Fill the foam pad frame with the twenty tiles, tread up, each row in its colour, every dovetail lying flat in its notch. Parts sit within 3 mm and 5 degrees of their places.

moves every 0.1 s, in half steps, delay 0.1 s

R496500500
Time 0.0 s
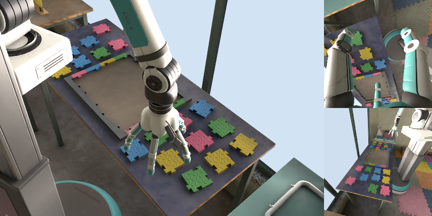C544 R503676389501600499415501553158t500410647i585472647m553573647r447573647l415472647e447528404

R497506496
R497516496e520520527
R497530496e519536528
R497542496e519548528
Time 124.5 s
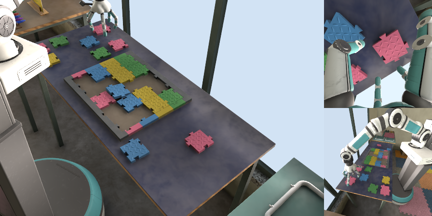C544 R428722630501600500586500551108t500438647i613464629m537550646r464550647l387463629e394599540

R452572458480504507500
R461568435480502507500
R467570415
R471568408
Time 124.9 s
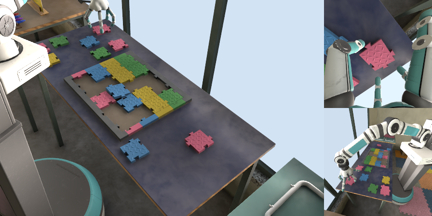C544 R424724639500600499588500548108t500438647i613464629m537550646r464550647l387463629e392611545

R471568404477500508500
hold
hold
hold
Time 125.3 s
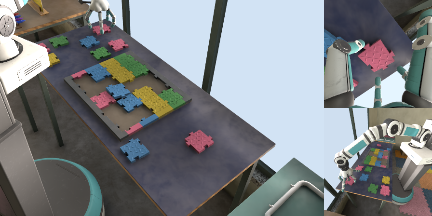C544 R424725639500600499588501548108t500438647i613464629m537550646r464550647l387463629e392613545

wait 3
R468558400
R469558399478500506500
hold
hold
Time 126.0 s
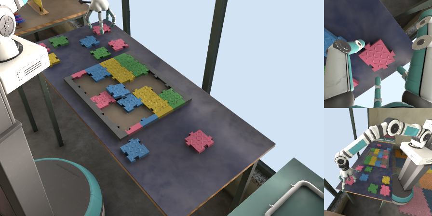C544 R424725639500600500588500548108t500438647i613464629m537550646r464550647l387463629e392611545

hold
R470554406
R470546406t500502500m499498500r501499500
R473538403480500507500t500505500m497496500r503496500
R478532399t500503500i499500501m498498500r501498500l502501502
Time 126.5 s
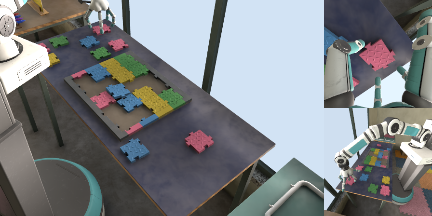C544 R424724638500600500588500548108t500438647i613464629m537550646r464550647l387463629e392610545

R488522389483500506500t500501500i500499500l500501500
R497516377485498506500i500499500m499500500r501500500l499500500
R506518364488498505500t500502500i498501502m499498500r502498500l501500501
R512526358490498506500t500501500i500501500m500499500r501500500l499499500
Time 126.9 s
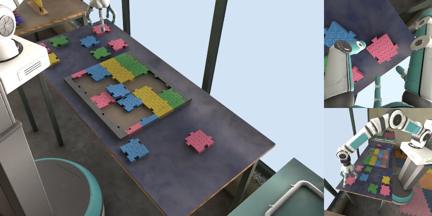C544 R427717632500600501588499548102t500441647i613463629m535548646r465548647l388464629e393598540

R519520358493498505500t500502500m499498500r501499500
R526512357494498503500r500499500
R533506356496498503500
R534506355496498503500
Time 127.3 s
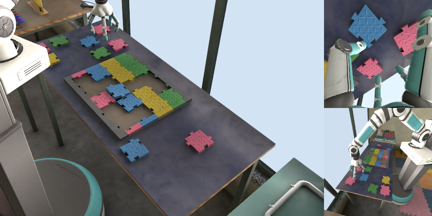C544 R433717608499600500587501550099t500443647i612464629m534546646r466547647l388463630e397583531

R534506355496496503500
R538502361496496503500
R542498366
R542498366499498502500
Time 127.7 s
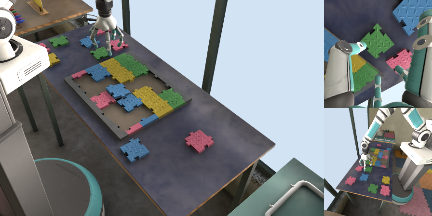C544 R441718578497600499585503552098t500443647i613464629m534546646r466546647l388463630e403572518

R540498365499498502500
R540498365496498503500
R539500364496496503500
R539502364
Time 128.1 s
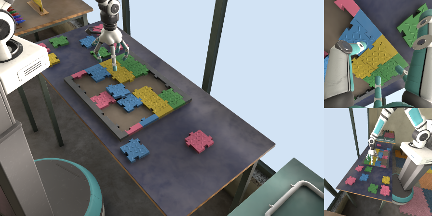C544 R449718549496600498585505553098t500443647i613464629m534546646r466546647l388463630e409566505

R539500366499498502500
R538500373497498501500
R534502389497498501500
R525502418
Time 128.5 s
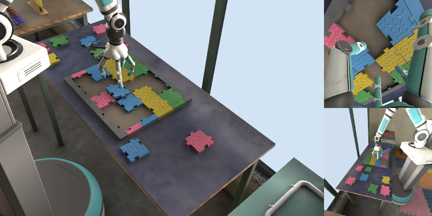C544 R457718521494600497583506555098t500443647i613464629m533546646r466546647l388463630e415563491

R516502447
R508502473500498500500
R501502489
R500504496
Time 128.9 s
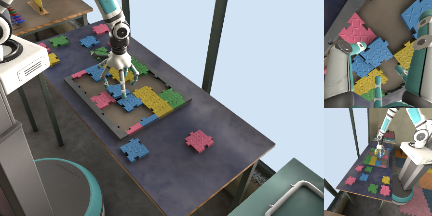C544 R461718508494600497583507556098t500443647i613464629m533546646r466546647l388463630e418563485

R499504497
R499504497
R499502497500500500500
hold
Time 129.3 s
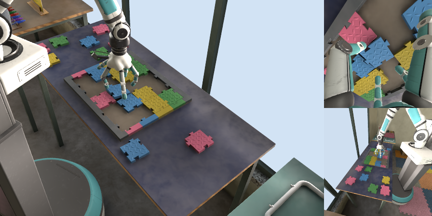C544 R461719508494600496583507556098t500443647i613464629m533546646r466546647l388463630e418563485

hold
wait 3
R500502500
R499502502
hold
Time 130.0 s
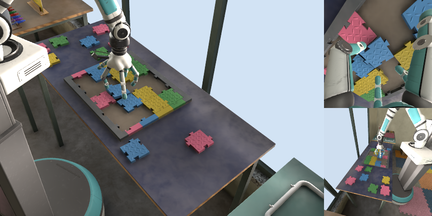C544 R461719508494600496583507556098t500443647i613464629m533546646r466546647l388463630e418563485

hold
R499502497499500502500
R497512496494500503500
R497524496487498507500
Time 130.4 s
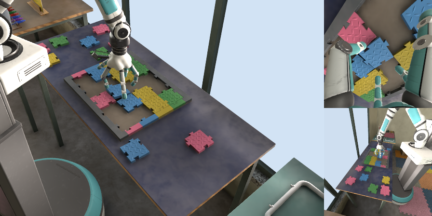C544 R461719509493600495583508556098t500443647i613464629m533546646r466546647l388463630e419564486

R496536498490498506500
R498540499t500502500m499499500r501499500
R497532496499500502500t500505500m497496500r503496500
R498522495
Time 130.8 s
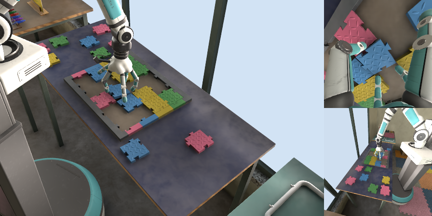C544 R460727509490599489582515556097t500444647i613464629m533545646r466546647l388463630e423569490

Rt500505500m497496500r503496500
R499504497t500504500m497496500r503496500
Rt500502500m499499500r501499500
Ri497501503m499499500r501499500l501500501
Rt500503499i495501504m499498500r501498499l502501502
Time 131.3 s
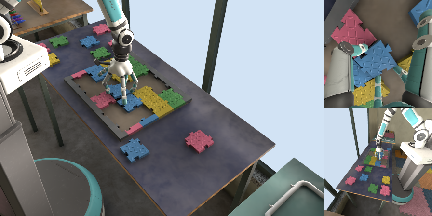C544 R460728508490599489582515555087t500449647i613464629m530542646r469542647l388463630e425571491

R499498497i495501505
R499488497i496501504l502501502
R499476497r501499500
R500462496501500498500i499500500
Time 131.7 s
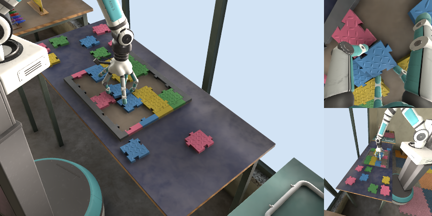C544 R460727509490599489582515555086t500450646i608465633m530542647r470541646l390464632e424571491

R500458496502498496500i501500499m499498500
R499472493507494495500
R500494491511492492500
R500512488514490492500
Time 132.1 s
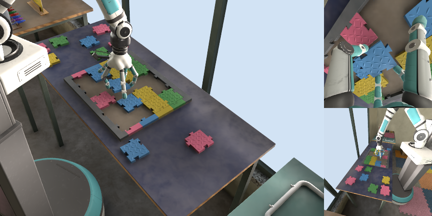C544 R461720508493599491581511557085t500450646i605466636m530541647r470541646l391465633e419565488

R500524491515490490500
R499526493511492492500
R498522495
R497514496
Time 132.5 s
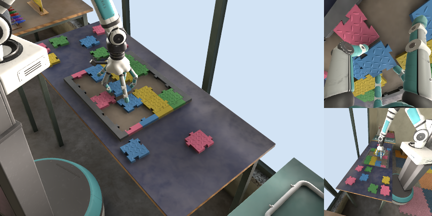C544 R461724507499600499577501563085t500450646i606466636m530541647r470541646l391465633e421565486

R499510497t500502500m499498500r501499500
R499506497
hold
Rm499497499
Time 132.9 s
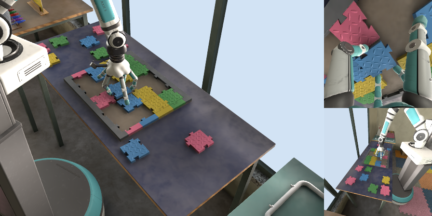C544 R461726507500600500577501564084t500451646i606466636m530541647r470541646l391465633e422567486

Rr501498500
Rt500502500
hold
hold
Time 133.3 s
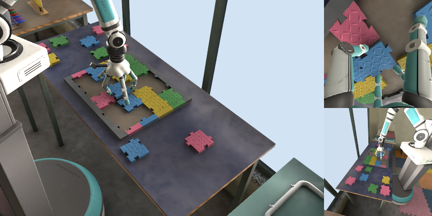C544 R461726507500600500577501564083t500451646i606466636m529540646r471540646l391465633e422567486

R497504496504498500500
hold
R497506496504498502500
R496506498
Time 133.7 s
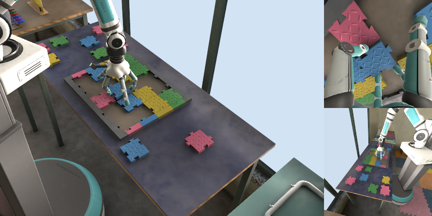C544 R461726507500600501577500564083t500451647i606466636m529540646r471540646l391465633e422567486

R497506496
R497504496
hold
Rt500503500m498499500
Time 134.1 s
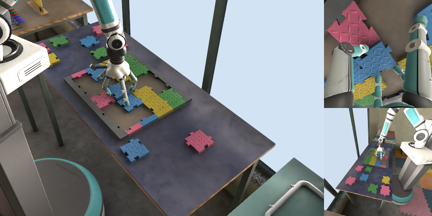C544 R461727507499600501576500564082t500451647i606466636m529540646r471540646l391465633e423567486

hold
R499502497
hold
hold
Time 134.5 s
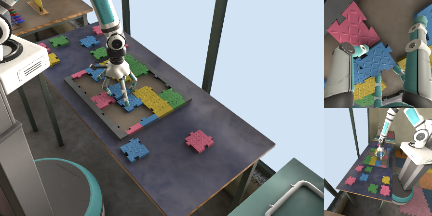C544 R461727507499600501576500564082t500452647i606466636m529541646r471540646l391465633e423568486

Rt500501500i502499498m499498500
Ri501500499m500499500
R498502499t500499500i501500500m500501500r500501500
Rm501501500r499501500
R499500497502500501500t500499500m501501500
Rt500498500i501500500m501501500r499502500
R497494496t500496500i498500501m502503500r498503500
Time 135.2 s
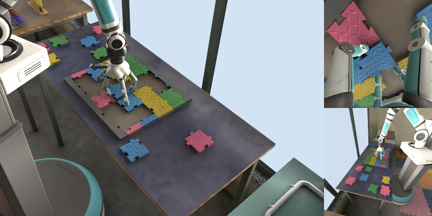C544 R461727507499600501576500564084t500451647i606466636m529541646r471540646l391465633e423568486

R496486498t500498500i499500500m501501500r499501500
R493478501t500495500i501499499m503503500r497503500l499500499
R485472506t500495500i507498494m503504500r497504500l498499498
R462472520m503503500l497499497
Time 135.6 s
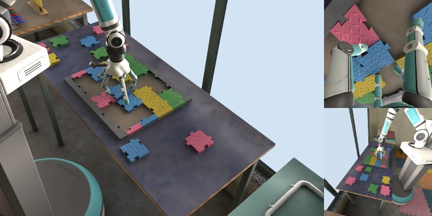C544 R460724508499600502577500564089t500447647i602467638m531543646r469542646l391465633e421565485

R436476538500502500500i507498494
R410486555i507498494l496499496
R393494566i507498494
R383500572i504499496
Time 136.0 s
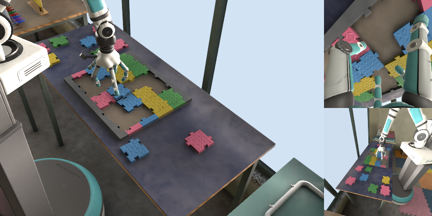C544 R448719516499600501577500564097t500443647i608465634m533546646r467546646l390464632e412560489

R380500573502502501500i502499498
R379500575
R379500575502502501500i501499499
R379502575
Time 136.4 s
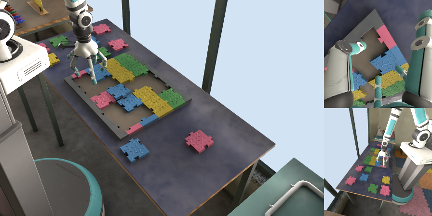C544 R423719532500600501578500563097t500443647i612464630m533546646r467546646l390465632e398557500

R379504575500502500500
R378508577
R379510575
R385514571499502502500
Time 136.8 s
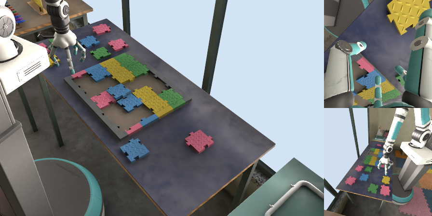C544 R397719549501600500579499562098t500443647i613463629m533546646r467546646l390465632e382558511

R395518566
R420520550502502501500
R446518532
R471514516
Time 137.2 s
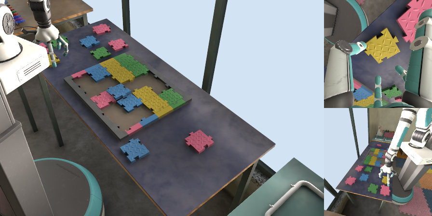C544 R375723562500600500579500561098t500443647i613463629m533546646r467546646l390465632e369563519

R487510507
R497508501500500500500
R498506499
R499504497
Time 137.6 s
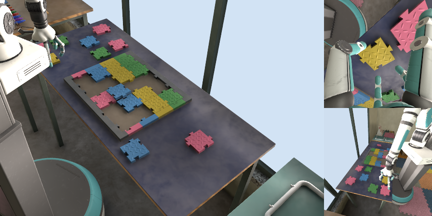C544 R371725565500600500580500561098t500443647i613463629m533546646r467546646l390465632e367565522

hold
hold
hold
R499494497
R499488497
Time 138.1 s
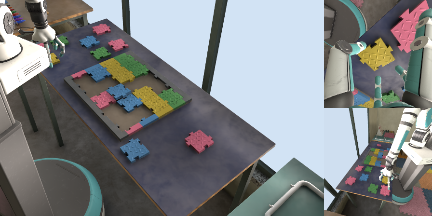C544 R371725565500600500579500561098t500443647i613463629m533546646r467546646l390465632e367565522

R504480493500502500500
R512476486500504500500
R533476473499512497500
R555480457497520496500
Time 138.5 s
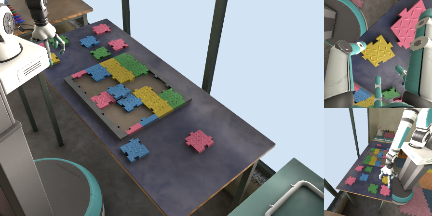C544 R373721563500600500581500559098t500443647i613463629m533546646r467546646l390465632e368562519

R577488440497526496500
R592496428499532497500
R602500422498536495500
R605500421498536495500
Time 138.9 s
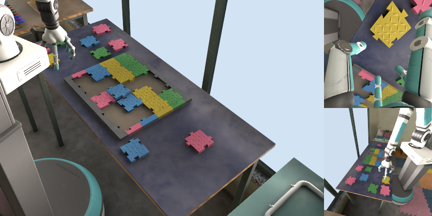C544 R391719551501600499591500541098t500443647i613463629m533546646r467546646l390465632e376558512

R605502421498536495500
R605502421498536495500
R606502419497536494500
R607500417498536492500
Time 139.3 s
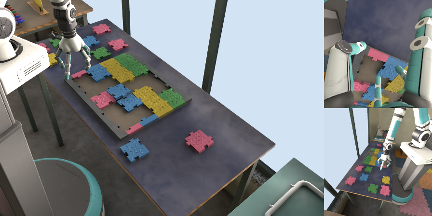C544 R410719536503600497598498518098t500443647i613463629m533546646r467546646l390465632e390557505

R607500417499536493500
R608502420499536493500
R608502420498536495500
R608502420497536494500
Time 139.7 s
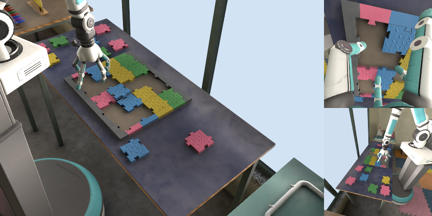C544 R435719518506600495599494488098t500443647i613463629m533546646r467546646l390465632e402557495

R609502418499536493500
R609502418499536493500
R608506420499536493500
R605510421499534493500
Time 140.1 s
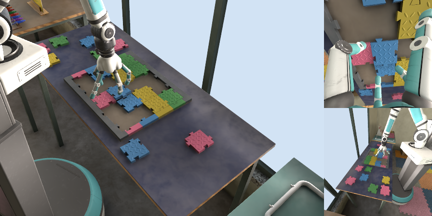C544 R458719501508599493592490462098t500443647i613463629m533546646r467546646l390465632e413559485

R602512423499532493500
R593514430501530494500
R571514446500524496500
R548514463500516496500
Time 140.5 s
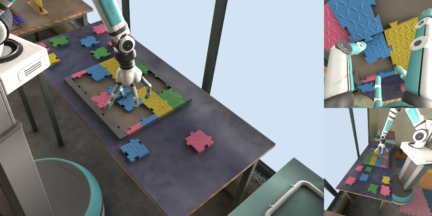C544 R478721486511599491580486442098t500443647i613463629m533546646r467546646l390465632e423565476

R526510482499508497500
R511508492
R502510496
R500514496501500498500
